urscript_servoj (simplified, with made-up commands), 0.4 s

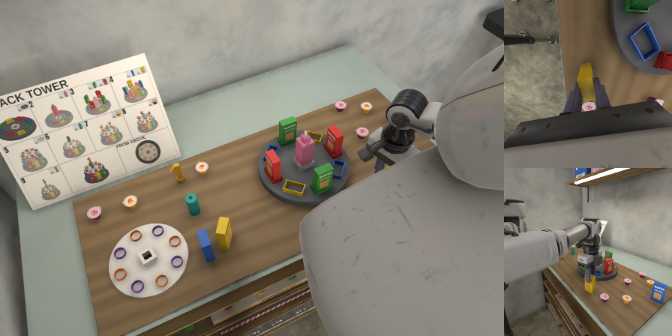R joints 108 90 -87 138 -88 92 -76, 490 -203 76, 0 0 -100, 96 27 0, 21. Torso joints 604. Base. Camera 82 297 862, 58 -22 -78, -42 -91 -6
servoj([1.8866, 1.5623, -1.5163, 2.4126, -1.5363, 1.6136, -1.3224])
rq_move(206)
set_torso([0.604])
set_base([0.000, 0.000, 0.0000])

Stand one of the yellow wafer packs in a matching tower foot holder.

servoj([1.8689, 1.6388, -1.3575, 2.3840, -1.3622, 1.6694, -1.2139])
rq_move(218)
set_base([0.000, 0.000, 0.0001])
